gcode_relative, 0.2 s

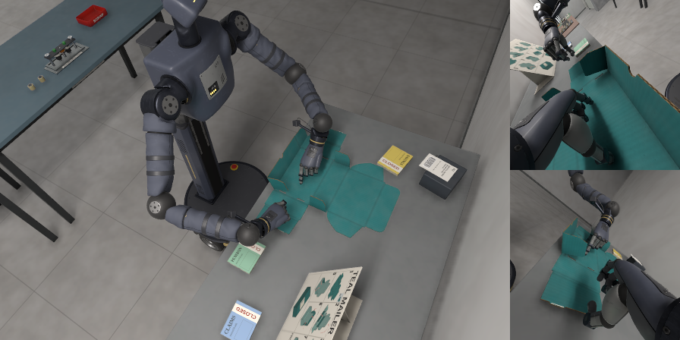R 497 -245 50, 5 31 -95, 16 93 32, 26, tips 16 19 106, 16 76 108, 6 43 74, -10 40 66, -21 39 60. L 490 10 13, 1 -1 -100, -4 100 -1, 71, tips 15 13 122, 16 -102 125, 6 -44 75, -10 -40 67, -21 -39 59. Base. Camera 837 -761 1255, -36 45 -82, 86 51 -10

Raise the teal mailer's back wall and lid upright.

T1 G91 G1 X-0.2 Y-7.2 Z-24.3 A-5.5 B0.9 C0.0 S26.5
T1 M100 (thumb) 0.0 -1.0 0.9
T2 G91 G1 X0.0 Y0.0 Z0.0 A0.0 B0.0 C0.0 S55.7
